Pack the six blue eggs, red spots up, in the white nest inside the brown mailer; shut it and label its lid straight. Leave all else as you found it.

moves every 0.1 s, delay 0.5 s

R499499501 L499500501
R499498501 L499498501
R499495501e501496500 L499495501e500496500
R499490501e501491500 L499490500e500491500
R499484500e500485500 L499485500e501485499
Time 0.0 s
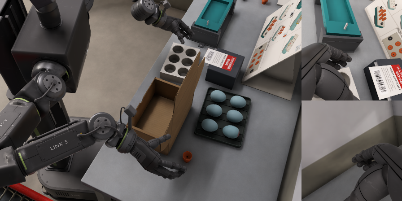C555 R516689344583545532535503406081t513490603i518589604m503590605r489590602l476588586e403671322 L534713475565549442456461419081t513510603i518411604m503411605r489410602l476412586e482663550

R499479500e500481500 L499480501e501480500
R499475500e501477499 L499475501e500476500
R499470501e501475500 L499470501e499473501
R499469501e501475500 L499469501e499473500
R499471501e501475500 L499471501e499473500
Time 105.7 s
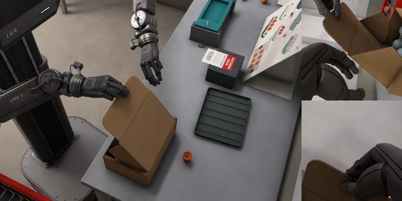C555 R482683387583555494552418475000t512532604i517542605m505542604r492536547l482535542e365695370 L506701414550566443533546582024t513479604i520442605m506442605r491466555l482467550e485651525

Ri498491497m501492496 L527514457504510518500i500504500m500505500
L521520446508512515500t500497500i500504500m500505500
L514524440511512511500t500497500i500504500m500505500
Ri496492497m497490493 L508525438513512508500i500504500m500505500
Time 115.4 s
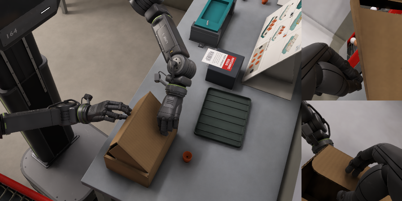C555 R481713388592536486533407483030t513519604i520560605m506563604r492534554l482533549e366695371 L510714375501591459541537583000t512466605i520459605m505459605r492466553l482467548e496671481

R497506501506500510500 L490501505
R497507501505500508500 L490501505
R497506501503500506500m500502501 L489502505
R497507501503500505500m500504501 L491504504
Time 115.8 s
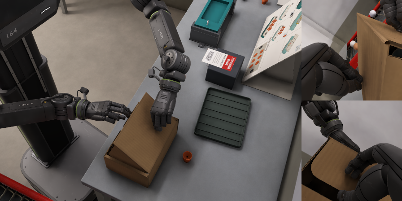C555 R480716389583555491551418474027t512520604i520559605m506559604r492534556l482533550e361696378 L505711377501591459541537583000t512466605i520459605m505459605r492466553l482467548e495672484

R498506501502500505500e500500501 L493505503
Rm500506501 L495505502
R499502500501500502500
Rm500508501 L497503501t501494498i500502499m500502499
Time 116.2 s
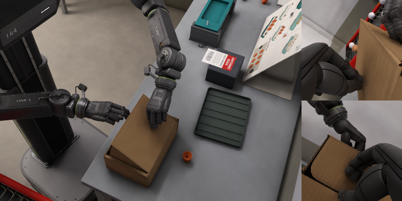C555 R478718390577564495560426469025t512520604i520559605m506556605r492534556l482533550e358696386 L502712379501591459541538583000t512466605i520459605m505459605r492466553l482467548e495671486

Lt502488495i499504498m500505497r500500499
Rm499509502 Lt502483493i498507497m499508496r500500498l500500498
Rm499509502 Lt503482492i498507497
Rm499510502 Lt503479490i497509496m499509495r500500498
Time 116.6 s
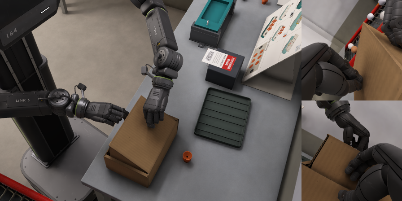C555 R478720390573568497564430467025t512520604i520559605m505555605r492534556l482533550e358696386 L501712380501591458541538583000t512466605i519460605m505459605r492466553l482467548e494672487

Rm500510502 Lt504478489m501509494r500500498l501499498
Rt500501500i500499500m500504501 Lt504480490r500500498
R499495498499500501500t500505500i500496500m501496500 L499503500t504482492i501509496m498508495r500499498l501499498
R497489497498499503500 L499504500500499500500t505479489i501510495m499510494r500499498
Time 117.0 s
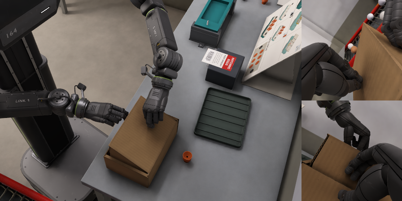C555 R477721390573568497564431467025t512520604i520559605m505556605r492534556l482533550e358696386 L501713380500591458541538583000t512464604i519461605m504460604r492466552l482467547e494672487

R495481495497498506500t500504500i500496500m500495500 L497506500t505480490l500499499
R494475492496496509500t500504500i500496500m500495500 L496507501t502488495i498504498m498505497r500499499l500500499
R497473488495495512500i500496500m500495500 L495507502t502486493i497503498m499506496l499500500
R501475483494494515500t500504500i500496500m500495500 L496507502t502485493i497504498m499507496l500501500
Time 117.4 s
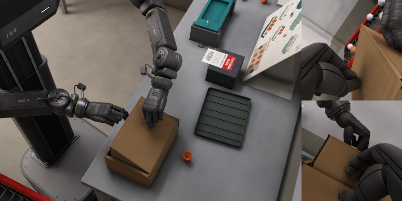C555 R477721390573568497564431467026t512520604i520558605m505559605r492534556l482533550e357696386 L500713380500591459541538583000t510463604i515460605m505459605r492466549l482466545e494672487

R508484479493493516500t500504500i500495500m500495500 L497506501t503481490i497507496m499509494
R514494476493493516500t500504500i500495500m500495500 L498505500t503482491i497508496l501500500
R515504477494494514500t500504500i500495500m500495500 L499504500t504484492m501508495r500499499l500499499
R514511480495496511500t500504500i500495500m500495500 Lt501493497i500503499m500504498r500499498l500499498
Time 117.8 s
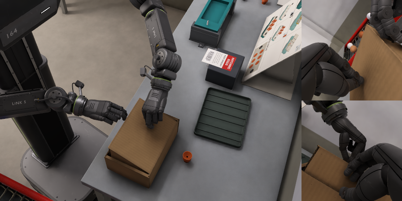C555 R476714388568574496570434471014t513526604i520553605m505552605r492534556l482533550e358695375 L500714380500591459540538583000t512462603i520462604m505460604r492465548l482465543e493673488

R507515488497497507500t500504500i500495500 Lt500502500i503498501m499500501
R502518495t500504500i500496500 L499500501t500503500m499500501r499500500l500500501
R497518500t500502500i500499500 L504489506t499503500m499500501r500501502l501501502
R495518502t501507497i499496498m499495497r500500499 L512476512500499500500i501499501r500501503l501501503
